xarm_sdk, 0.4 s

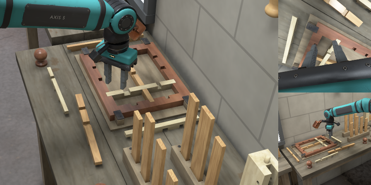R 852 -114 823, 0 0 -100, -33 94 0, 40. Camera 139 -931 1662, 55 55 -63, 74 -67 5
arm.set_servo_cartesian([852.2, -114.4, 823.3, -179.8, 0.2, -160.8])
arm.set_gripper_position(309)

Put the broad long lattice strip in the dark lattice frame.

arm.set_servo_cartesian([751.6, -134.1, 806.6, -180.0, 0.0, -125.5])
arm.set_gripper_position(321)
